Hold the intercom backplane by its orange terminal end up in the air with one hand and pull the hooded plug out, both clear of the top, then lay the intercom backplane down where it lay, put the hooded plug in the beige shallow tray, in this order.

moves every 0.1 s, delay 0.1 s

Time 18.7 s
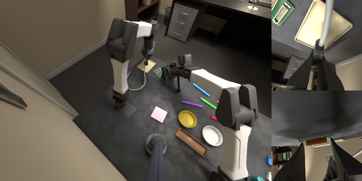C558 R553653377455566560418495444058 L520639406511592537404500529014

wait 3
R502504496 L498504501
R503500495 L498508502500499501500
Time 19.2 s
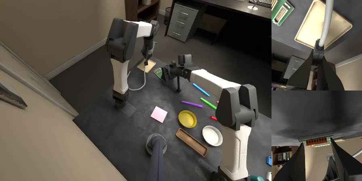C558 R553653377455566560418495444058 L520639406511592537404500529014

R504494491 L499514504499498501500
R507486488 L499519505
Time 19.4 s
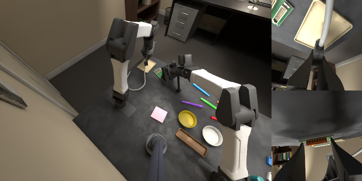C558 R554653377455566560418495444058 L520641407511592537404500528014

R511476483 L500522504
R514468481500500500517 L500523502500499501500
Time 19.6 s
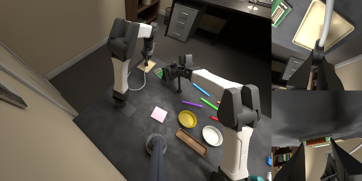C558 R555651374455567559417494444058 L520645408510593536404500528014

R516466479 L500520502
R517468480 L498517502
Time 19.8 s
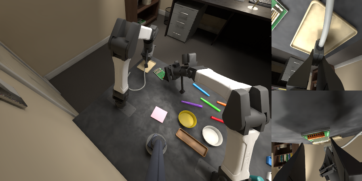C558 R558645371455567559417494444071 L521649408510593536404499527014

R515476480 L499513501
R513483482 L499510500
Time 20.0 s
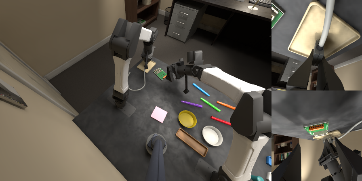C558 R560640368455567559417494444075 L520651409510593536404499527014

R509489487 L498509500499499501500
R506493491 L499509499499499501526
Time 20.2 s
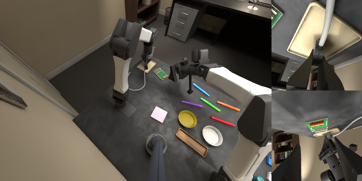C558 R563637364455567559417494444075 L521651409510593537404499527014

R504495495
hold
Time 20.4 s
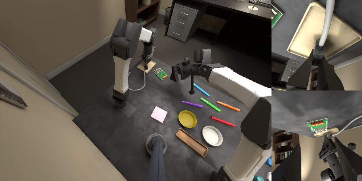C558 R564636363455567559417494444075 L521651409510592537404499527028

hold
hold
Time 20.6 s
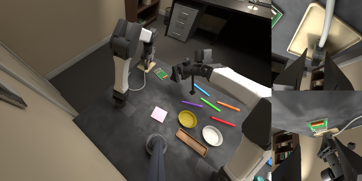C558 R564636363455567559417494444075 L521651409510592537404499527040

hold
L499505500
L499500500
L498491500
L498480501499499501535
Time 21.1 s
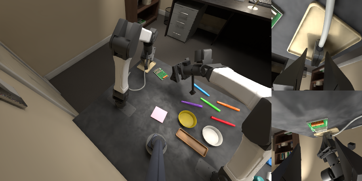C558 R564636363455567559417494444075 L520651408509593536404499527040

L499469501
L499462501
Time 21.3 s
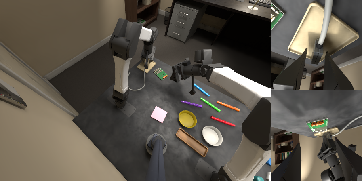C558 R564636363455567559417494444075 L520647408508593535404499527061

L498462499
L498467497
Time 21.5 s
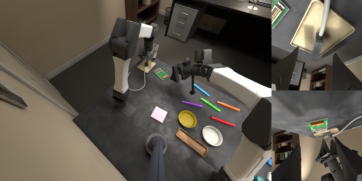C558 R564636363455567559417494444075 L520641408509593535404499527075

L497477495
L496485497
